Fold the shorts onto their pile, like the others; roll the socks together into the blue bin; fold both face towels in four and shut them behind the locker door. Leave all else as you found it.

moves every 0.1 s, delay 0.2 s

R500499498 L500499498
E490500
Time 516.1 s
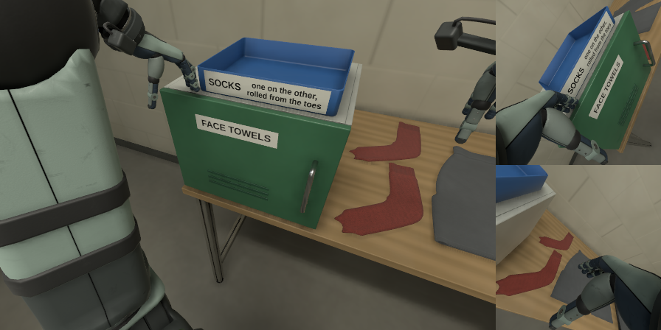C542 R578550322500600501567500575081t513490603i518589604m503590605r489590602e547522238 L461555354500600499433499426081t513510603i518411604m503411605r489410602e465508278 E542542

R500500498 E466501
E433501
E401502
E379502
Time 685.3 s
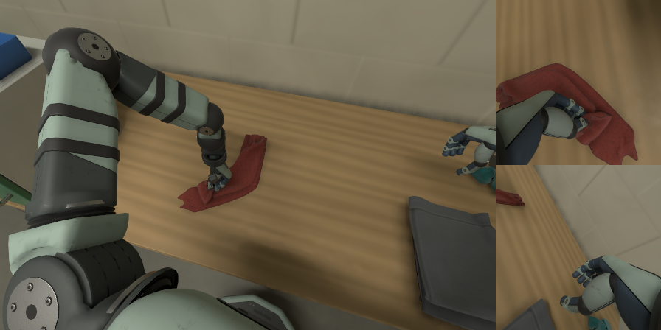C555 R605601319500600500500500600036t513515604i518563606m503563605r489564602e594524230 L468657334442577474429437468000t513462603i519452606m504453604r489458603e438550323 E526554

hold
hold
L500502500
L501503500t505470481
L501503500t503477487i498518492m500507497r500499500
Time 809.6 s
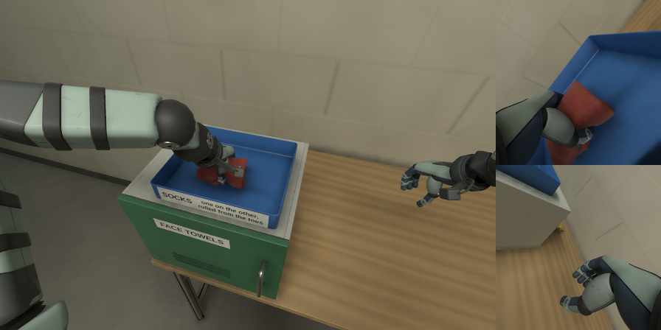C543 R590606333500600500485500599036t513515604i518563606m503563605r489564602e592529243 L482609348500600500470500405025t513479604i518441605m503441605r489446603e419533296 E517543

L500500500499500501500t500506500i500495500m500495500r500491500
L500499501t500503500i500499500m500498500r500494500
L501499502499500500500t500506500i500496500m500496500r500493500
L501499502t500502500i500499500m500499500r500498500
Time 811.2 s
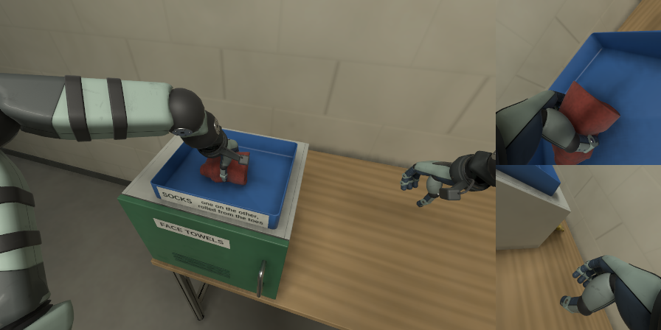C543 R590606333500600500485500599036t513515604i518563606m503563605r489564602e592529243 L484609354499600494470494405051t512492604i518429605m503429605r489429602e423533298 E517543

L501500503499500500500t500504500i500496500m500496500r500496500
L501499503499500500500t500501500i500499500m500499500r500499500
L500499502t500504500i500496500m500496500r500496500
L500499502499500500500t500501500i500499500m500499500r500499500
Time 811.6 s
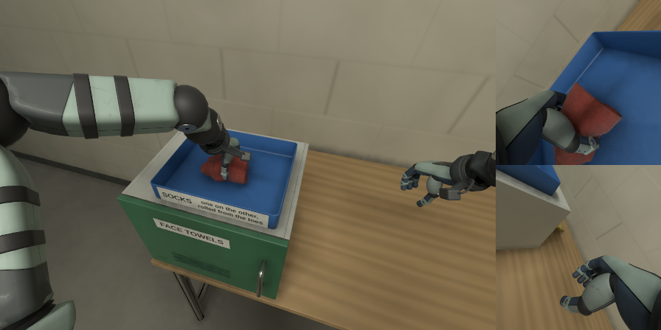C543 R590606333500600500485500599036t513515604i518563606m503563605r489564602e592529243 L485609356498600493470492405057t512495604i518426605m503426605r489426602e425533299 E517543

L501499502t500505500i500496500m500495500r500496500
L501499502t500501500i500499500m500499500r500499500
L500500502499500501500t500504500i500496500m500496500r500495500
L500499501t500501500i500498500m500499500r500498500
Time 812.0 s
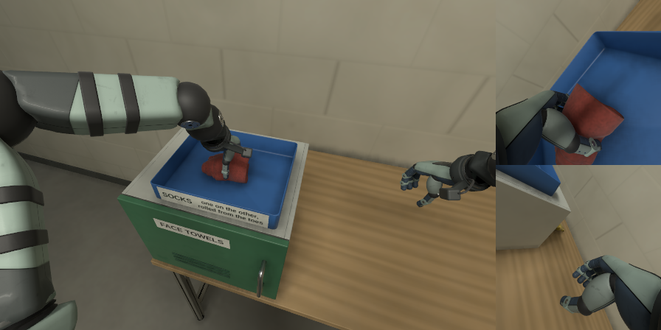C543 R590606333500600500485500599036t513515604i518563606m503563605r489564602e592529243 L485609357498600491470491405064t512499604i518423605m503422605r489422602e426533300 E517543

L500498500t500505500i500495500m500495500r500495500
L500497500t500501500i500499500m500498500r500499500
L500492500501500499500t500504500i500496500m500495500r500496500
L499488499502500499500t500502500i500499500m500498500r500498500
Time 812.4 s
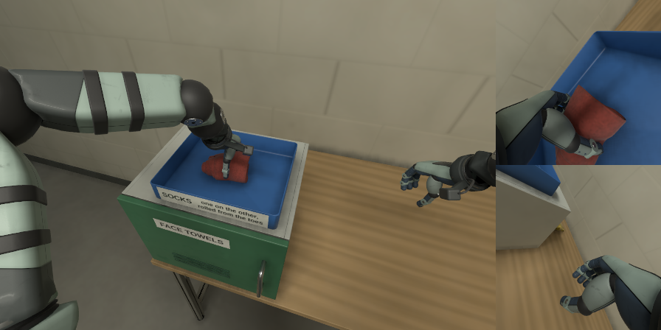C543 R590606333500600500485500599036t513515604i518563606m503563605r489564602e592529243 L485608358497599490470490405071t512502604i518419605m503419605r489419602e427533300 E517543

L499484499t500505499i500495499m500495500r500495500
L499482499502500500500t500502500i500499500m500499500r501498500
L499480498502500500500t500504499i500496499m500496500r501496500
L498479498503500499500t501506498i500494498m500494499r500494499
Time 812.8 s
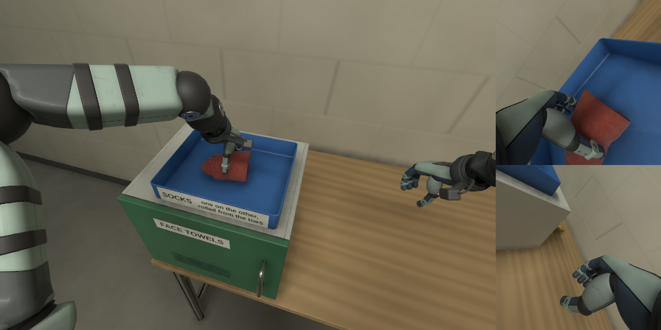C543 R590606333500600500485500599036t513515604i518563606m503563605r489564602e592529243 L486603358498600492470492405078t512506604i518416605m503415605r489415602e427532298 E517543

L495476498503500499500t501509496i500491496m500490497r500491497
L492473497503500499500t500511495i500489495m500489495r500490495
L489471496504500499500t500511493i500489493m500488493r500489494e488496490
L486471496504500499500t498511493i500488492m500489492r500492495e486497489
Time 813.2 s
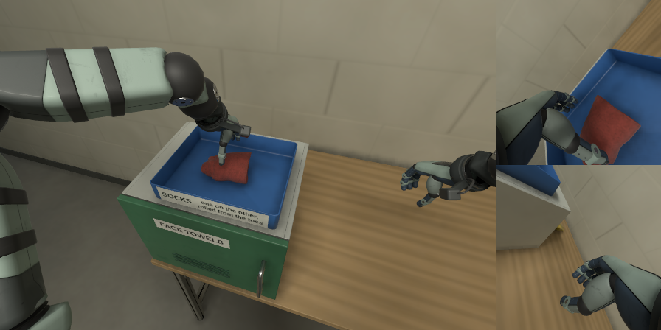C543 R590606333500600500485500599036t513515604i518563606m503563605r489564602e592529243 L484593358499600496470496405081t513513602i518408603m503408603r489407601e425528295 E517543

L481472496504500498500t499508494r500492494
L476474497504500498500t500505497m500495497r500494496
L472476498504500499500m500498499r500496497
L472479498504500499500
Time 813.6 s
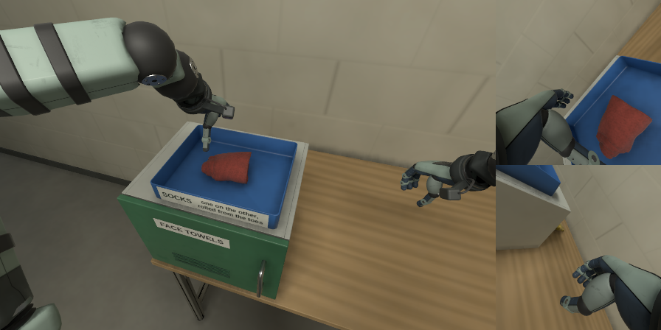C543 R590606333500600500485500599036t513515604i518563606m503563605r489564602e592529243 L476580357502600503470504405081t512526594i518395594m503395595r489396593e416526287 E517543

L477483498503500499500
L483488498502500500500e488505497
L491494499
L497498499
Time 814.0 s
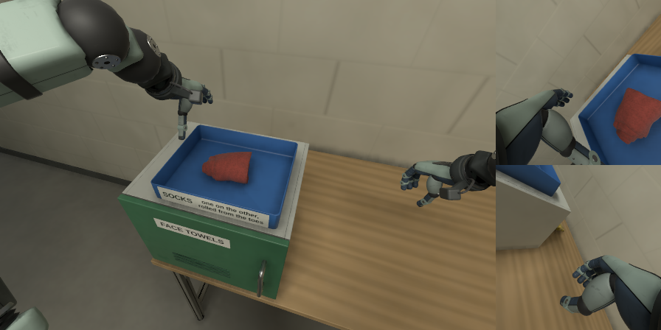C543 R591606333500600500485500599036t513515604i518563606m503563605r489564602e593529243 L467573357503600508470508405081t513526594i518395594m503394595r489394592e410527283 E517543

hold
hold
hold
hold
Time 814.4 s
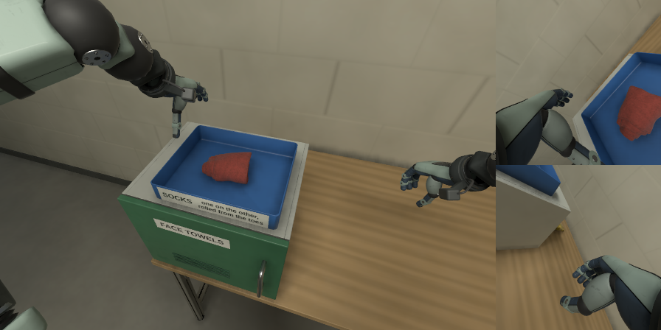C543 R590606333500600500485500599036t513515604i518563606m503563605r489564602e592529243 L465572357503600508470509405081t513526594i518395594m503394595r489394592e408528283 E517543

hold
L500499498
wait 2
E499500
E488501
E466504
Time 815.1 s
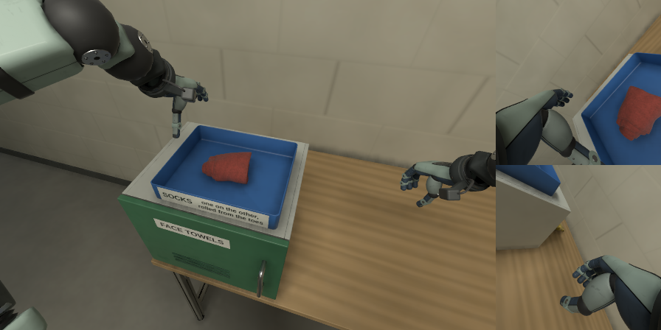C543 R590606333500600500485500599036t513515604i518563606m503563605r489564602e593529243 L466572357503600508470509405081t513526594i518395594m503394595r489394592e408528283 E517543

E437507
E408510
E382513
E360515
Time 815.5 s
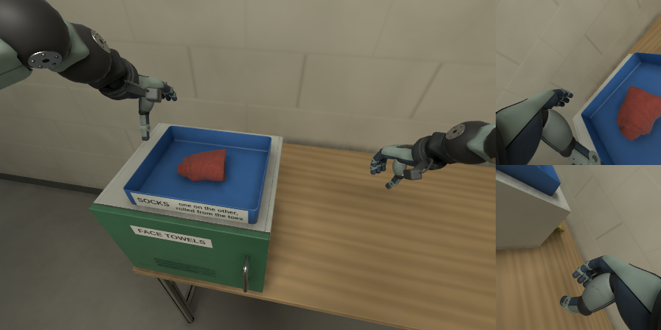C544 R571606347500600500469500595036t513515604i518563606m503563605r489564602e588528259 L444572350501600509486509401081t513526594i518395594m503394595r489394592e400528267 E508544

E344517
E335518
E333519
E339518
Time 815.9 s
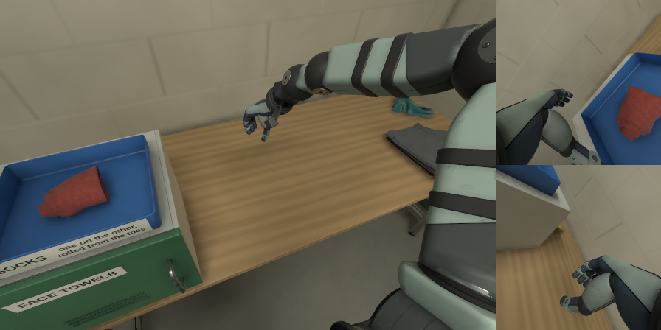C548 R489604369500600500420500561036t513515604i518563606m503563605r489564602e553527307 L383570300496600508545509411081t513526594i518395594m503394595r489394592e393526206 E473548

E351517
E370514
E395512
E425508
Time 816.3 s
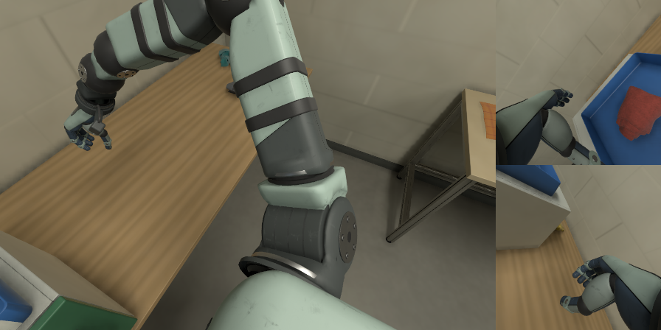C552 R399602333500600500400500496036t513515604i518563606m503563605r489564602e489525326 L362568212492600503591509460081t513526594i518395594m503394595r489394592e430524146 E433552

E456505
hold
hold
hold
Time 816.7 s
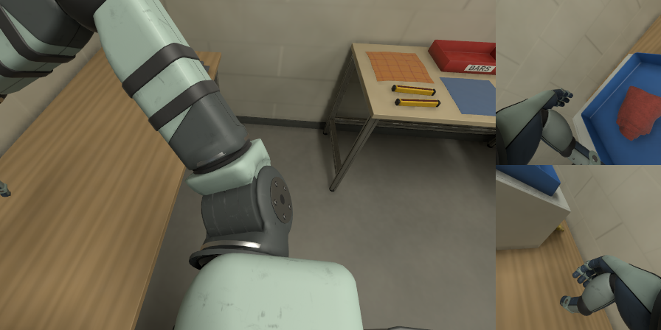C554 R371602298500600500406500465036t513515604i518563606m503563605r489564602e458524319 L374568171491600501599509491081t513526594i518395594m503394595r489394592e459524130 E415554

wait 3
E502500
E513497
E536492
E565486
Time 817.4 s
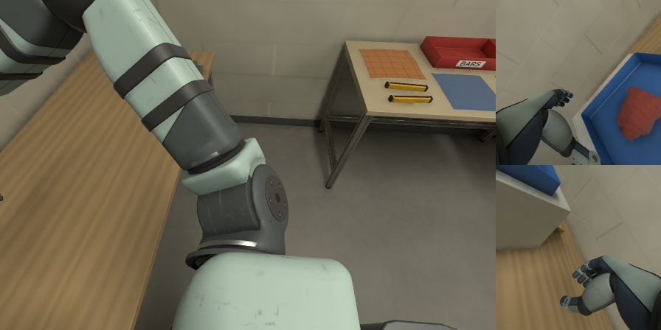C554 R370602296500600500407500463036t513515604i518563606m503563605r489564602e457524318 L375568169491600501599509492081t513526594i518395594m503394595r489394592e460524130 E414554

E596480
E623474
E643470
E657467
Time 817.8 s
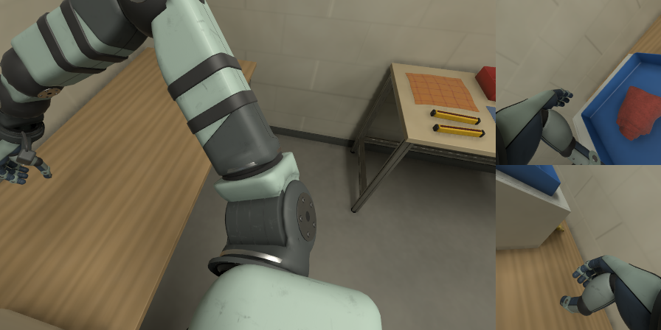C552 R389603323500600500401500486036t513515604i518563606m503563605r489564602e479525324 L364569198492600503595509470081t513526594i518395594m503394595r489394592e438525140 E427552

E663465
E661466
E651468
E633472
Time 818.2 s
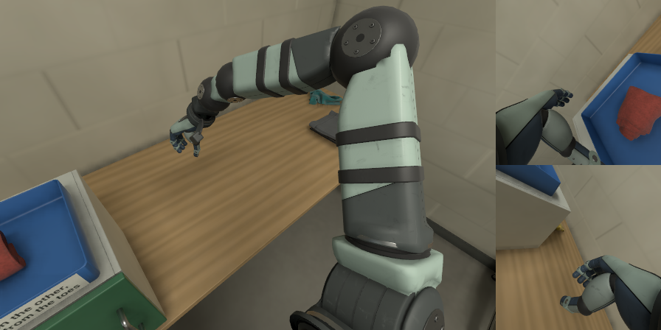C544 R469606366500600500413500549036t513515604i518563606m503563605r489564602e541528313 L373572282495600507557509418081t513526594i518395594m503394595r489394592e397528191 E465544

E608477
E578483
E546490
hold
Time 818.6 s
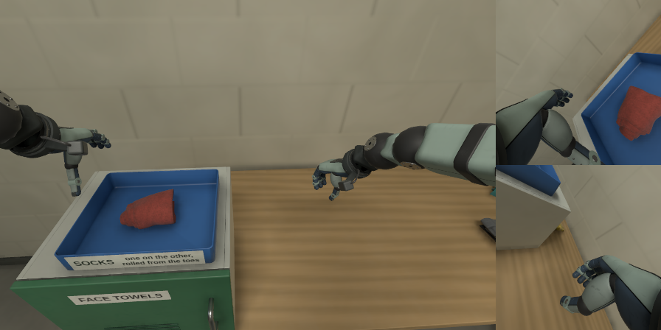C536 R553609356500600500456500590036t513515604i518563606m503563605r489564602e583532271 L427575341500600509501509400081t513526594i518395594m503394595r489394592e395531252 E499536

hold
hold
hold
hold
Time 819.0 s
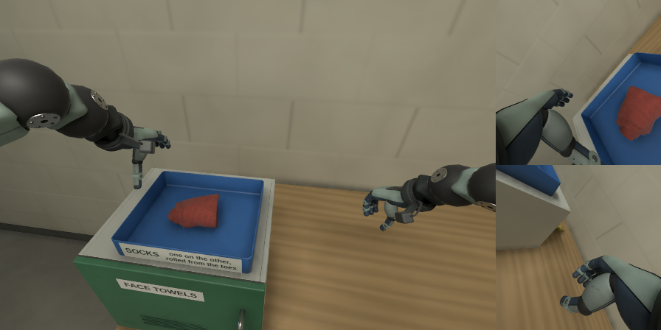C534 R573610345500600500471500596036t513515604i518563606m503563605r489564602e589532257 L446576350501600509485509402081t513526594i518395594m503394595r489394592e400532268 E508534

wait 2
B495498502
B486496506
B475493511
B465490516
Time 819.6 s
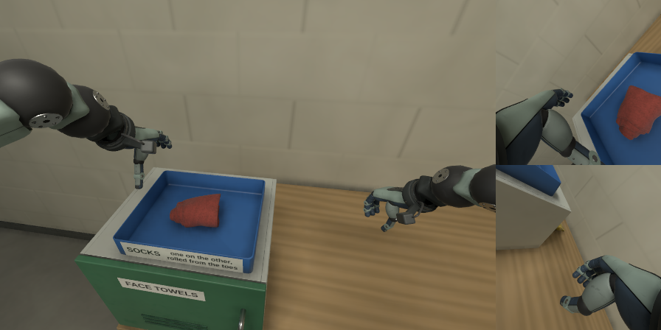C535 R574610344500600500471500596036t513515604i518563606m503563605r489564602e589532255 L447576350501600508485508402081t513526594i518395594m503394595r489394592e401532268 E509534

B456487519
B449485522
B443483524
B440481527
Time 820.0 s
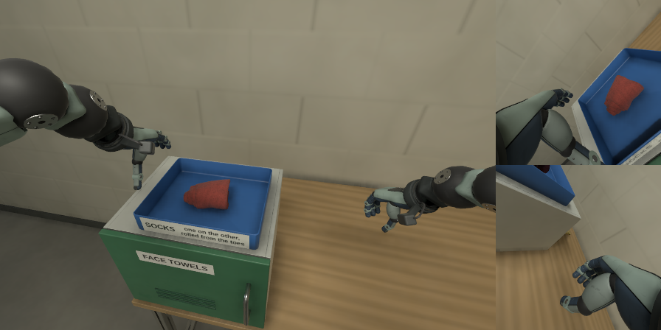C534 R574609344500600500471500596036t513515604i518563606m503563605r489564602e590532255 L446576349502600509485509402081t513526594i518395594m503394595r489394592e400532267 E509534

B438480528
B437480528
B437481528
B439482527
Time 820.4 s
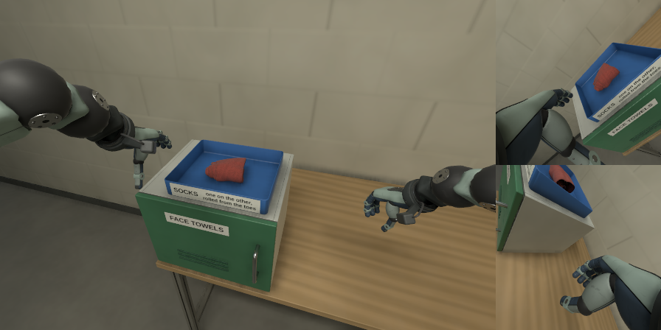C534 R574610345500600500471500596036t513515604i518563606m503563605r489564602e589532259 L447576350501600508485509402081t513526594i518395594m503394595r489394592e401532272 E509534

B443483525
B449484522
L501501502 B457487519
B465490515
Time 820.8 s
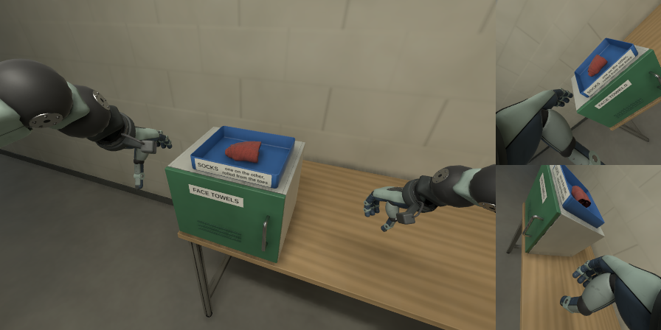C534 R574609345500600500471500596036t513515604i518563606m503563605r489564602e589533260 L447576351502600509485509402081t513526594i518395594m503394595r489394592e401532273 E509534

B475493511
B484495507
hold
hold
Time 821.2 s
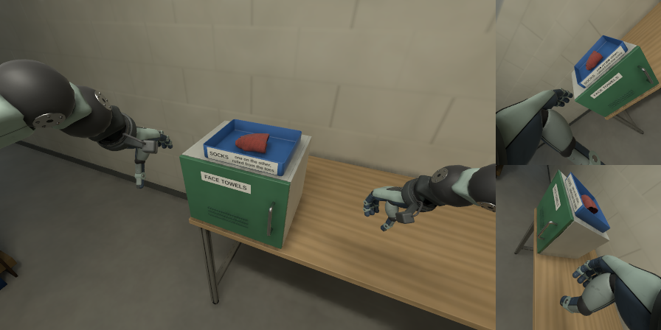C534 R574610346500600500471500596036t513515604i518563606m503563605r489564602e589533259 L447576351501600509485509402081t513526594i518395594m503394595r489394592e401532271 E509534

hold
hold
hold
hold
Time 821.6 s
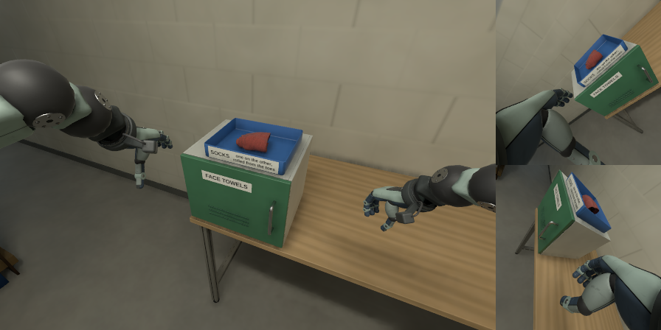C535 R574610345500600500471500596036t513515604i518563606m503563605r489564602e589533256 L447576351501600508485508402081t513526594i518395594m503394595r489394592e401532268 E509534

hold
hold
hold
hold
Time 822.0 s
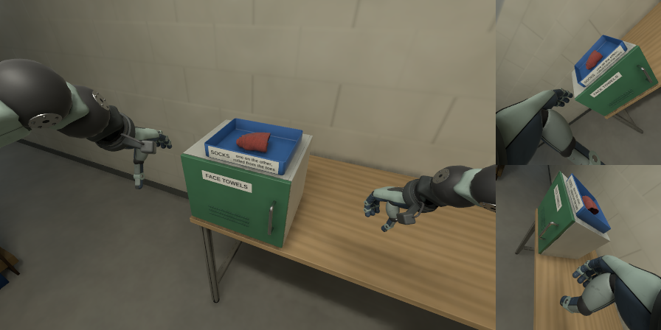C534 R574610345500600500471500596036t513515604i518563606m503563605r489564602e589532257 L447576350501600509485509402081t513526594i518395594m503394595r489394592e400532269 E509534

R500500499
R500502498e500505501 L500502497e501504501
R500508497e500511502 L500508497e501510501
R500515498e499517502 L500515498e501516502
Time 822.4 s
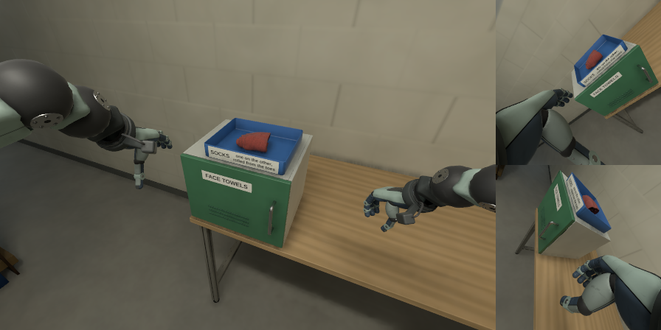C534 R574610345500600500471500596036t513515604i518563606m503563605r489564602e589532256 L447576350501600508485509402081t513526594i518395594m503394595r489394592e401532268 E509534

R500520499e499521503 L500521499e501520502
R500525500e500524504 L500526500e500523502
R500526499e500524504 L500526499e500523502
R500523498e500523503 L500522499e500522502
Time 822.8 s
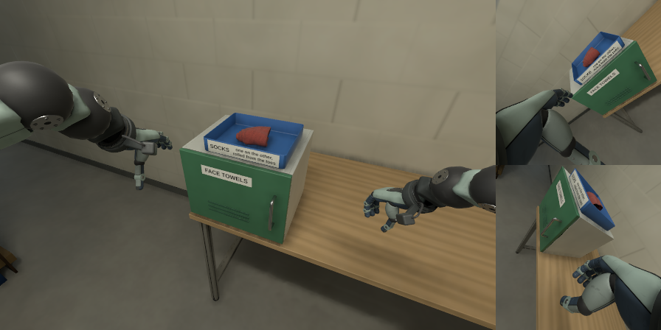C534 R574610345500600500471500596036t513515604i518563606m503563605r489564602e589531257 L447577350501600509485509402081t513526594i518395594m503394595r489394592e400531268 E509534

R500520498e500522502 L499519498e501521502
R500519498e500522502 L499519498e501521501
R500520499e499522502 L500520498e501521501
R500520499e499522502 L500520499e502520502
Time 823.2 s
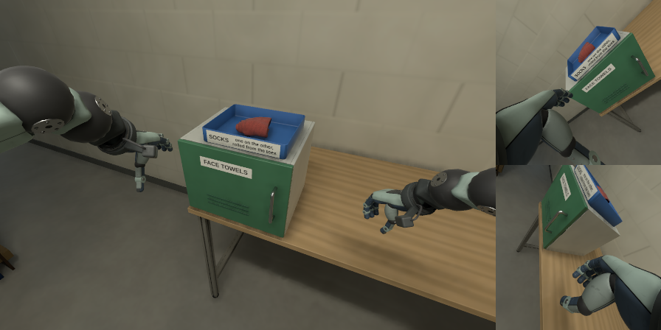C534 R574612345500600500471500596036t513515604i518563606m503563605r489564602e589532257 L446578350501600509485509402081t513526594i518395594m503394595r489394592e400532269 E509534

R500520499e499522502 L500520499e502520502
R500519499e500522502 L500519499e502520502
R500520498e500521502 L500519498e501520502
R500518498e499520502 L500518498e501519502
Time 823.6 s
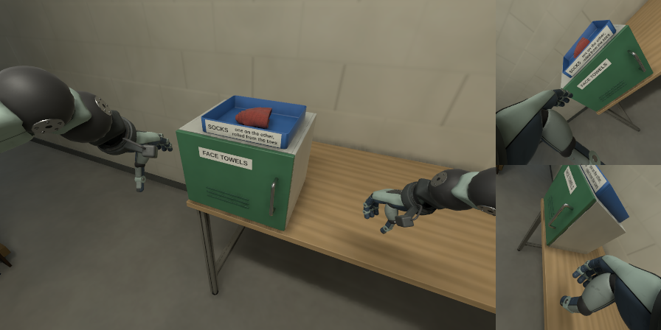C534 R574612345500600500471500596036t513515604i518563606m503563605r489564602e589532257 L447578350501600508485509402081t513526594i518395594m503394595r489394592e400531268 E509534

R500518499e499520502 L500518499e501519502
R500518499e499521502 L500518499e502519502
R500517499e499521501 L500517499e502519501
R500512499e499519500 L500512499e503517500
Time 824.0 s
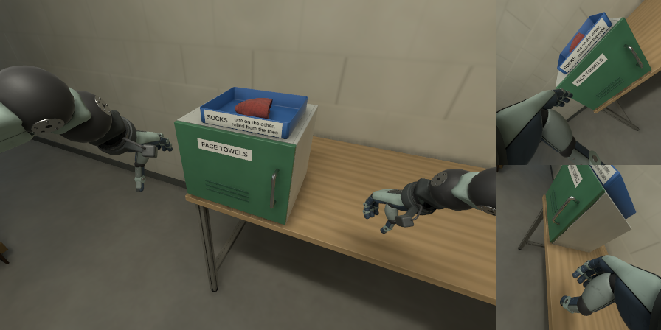C534 R574612345500600500471500596036t513515604i518563606m503563605r489564602e589532257 L447578350501600509485509402081t513526594i518395594m503394595r489394592e400532269 E509534

R500506499e499511500 L500506498e503510501
hold
hold
L500500499
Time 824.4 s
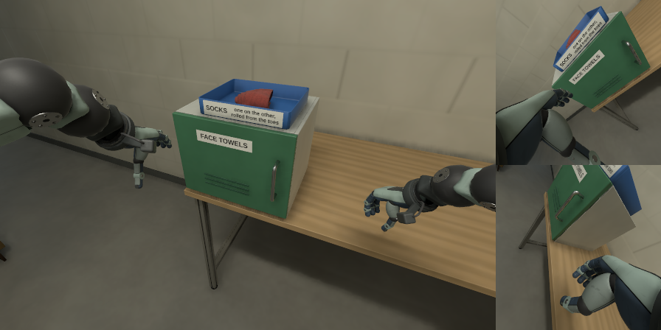C534 R574610345500600500471500596036t513515604i518563606m503563605r489564602e589532256 L446576350501600508485509402081t513526594i518395594m503394595r489394592e400532268 E509534

hold
hold
Lt506497502i500499499
Lt530478506i501495497m500497500r500498499
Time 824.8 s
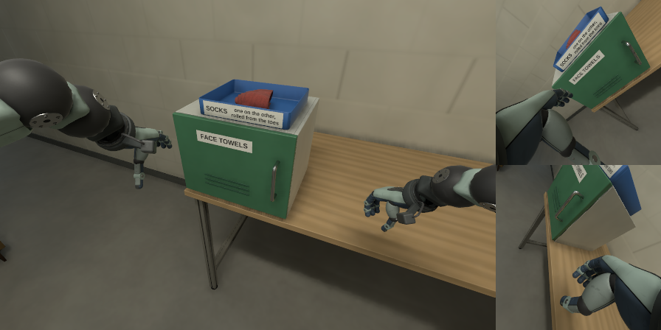C534 R574610345500600500471500596036t513515604i518563606m503563605r489564602e589533256 L447576350501600509485509402081t513526594i518395594m503394595r489394592e400532268 E509534

Lt551451500i502492494m500487497r499496498
Lt550426484i504489492m500482494r497489494
Lt522416468i503492493m501483493r496488492
Lt488428466i502493493r497491494
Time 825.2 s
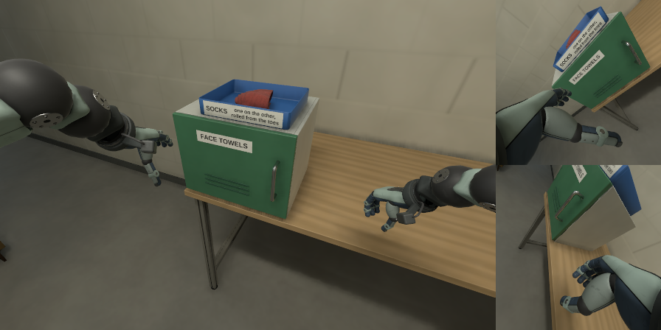C534 R574610345500600500471500596036t513515604i518563606m503563605r489564602e589533256 L447576350501600509485509402081t552498599i520389590m503386594r489391591e400532268 E509534

Lt478457480m500496497r498495496
Lt483482493i500501500m500499499
Lt491495499i499516510m500509507r500503503
Lt499501502i498536512m500530514r502519512
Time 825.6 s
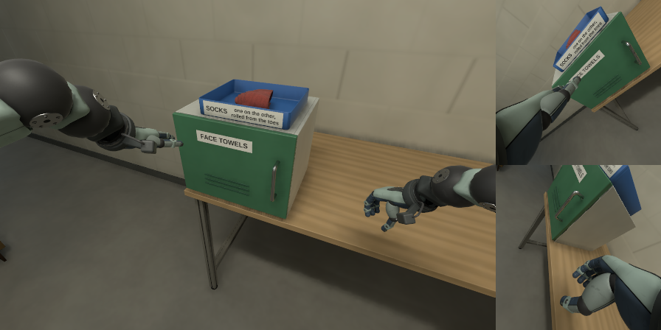C534 R574610345500600500471500596036t513515604i518563606m503563605r489564602e589533256 L447576350501600509485509402029t556418564i522380582m504373587r485379583e400532268 E509534

Lt501503503i498542504m500547509r503540512
Lt503504503i498535496m500545499r503544504
Lt503502501i499519494m500528494r502534496
Lt502502501
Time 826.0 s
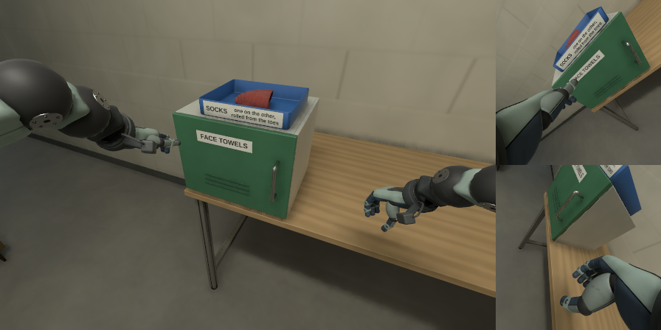C534 R574610345500600500471500596036t513515604i518563606m503563605r489564602e589533256 L447576350501600509485509402000t552418566i520420593m504410600r488408596e400532268 E509534

Lm500504498r500507497
Lr500504498
L502501499501499498500
L505503500501499496500r500501499
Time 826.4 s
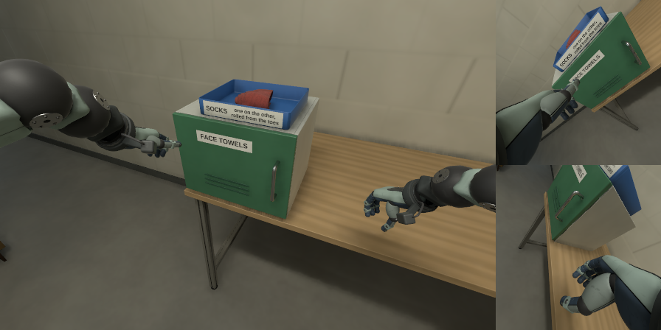C534 R574610345500600500471500596036t513515604i518563606m503563605r489564602e589533256 L447576350501600509485509402000t554420567i519432588m504429594r489432590e400532268 E509534

L508505501502498493500
L511507503502496491500
L514509504503495488500
L517511504503495486500
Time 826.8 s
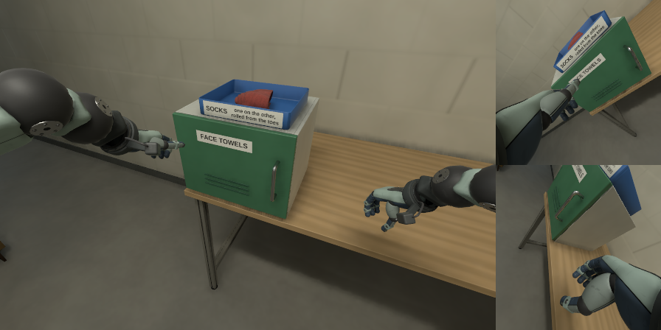C534 R574610345500600500471500596036t513515604i518563606m503563605r489564602e589533256 L449578351509599511488512401000t554420567i519432588m504429593r489434589e399534269 E509534

L518511504504495486500
L517511504504494486500
L517512504504494485500
L518512504504495485500
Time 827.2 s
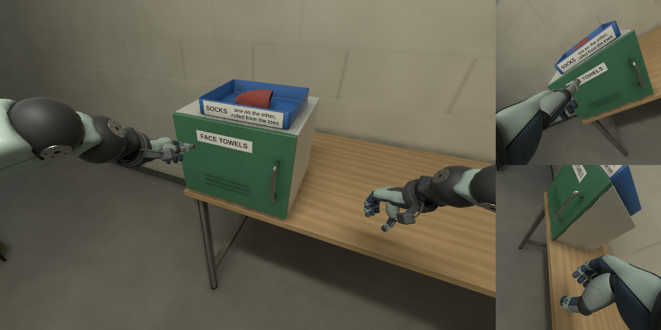C534 R574610345500600500471500596036t513515604i518563606m503563605r489564602e589533256 L457582354527595517499518402000t554420567i519432588m504429593r489434589e396538271 E509534

L518512504503495486500
L518512503503495486500
L518512503504494485500
L517512504504494485500
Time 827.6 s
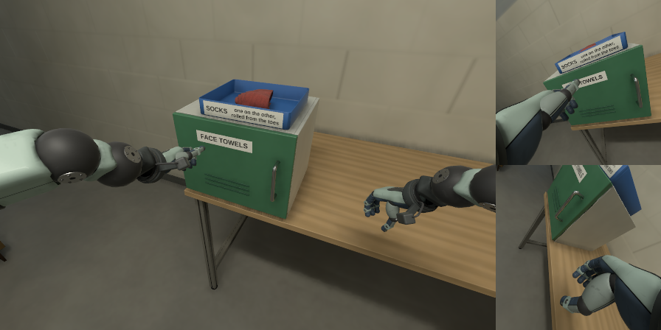C534 R574610345500600500471500596036t513515604i518563606m503563605r489564602e589533256 L466588356545586524512521403000t554420567i519432588m504429593r489434589e395543275 E509534

L518512504504495486500
L518512504504495486500
L518513504504495486500
L518512505504494486500
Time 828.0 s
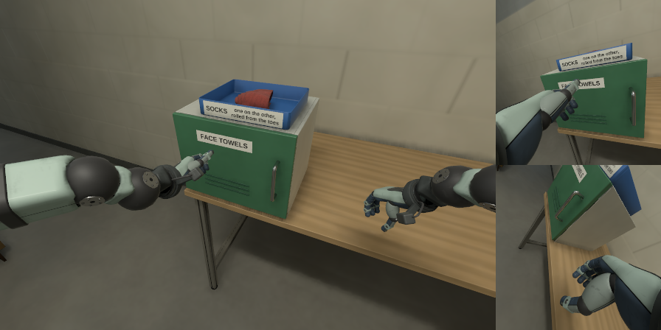C534 R574610345500600500471500596036t513515604i518563606m503563605r489564602e589533256 L474593359560573533525523406000t554420567i519432588m504429593r489434589e395547280 E509534

L519512504503494486500
L519513503503495485500
L519513504504495485500
L518512504504494486500
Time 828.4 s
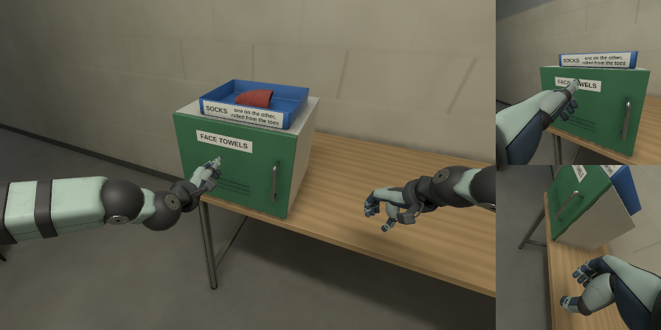C534 R574610345500600500471500596036t513515604i518563606m503563605r489564602e589532256 L483598361571557542538521410000t554420567i519432588m504429593r489434589e399551287 E509534

L519512504504494486500
L519512504504495486500e517521520
L519512504504495485500
L518512504504495485500
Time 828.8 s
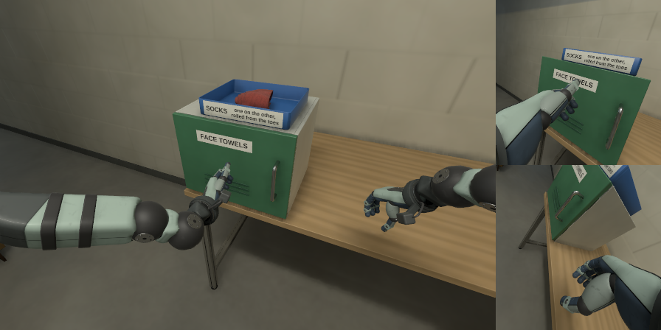C534 R574610345500600500471500596036t513515604i518563606m503563605r489564602e589532256 L491603364577538551549516414000t554420567i519432588m504429593r489434589e405558295 E509534

L518513504504494486500
L519513504504494486500
L519511504503495486500
L517510503503496487500
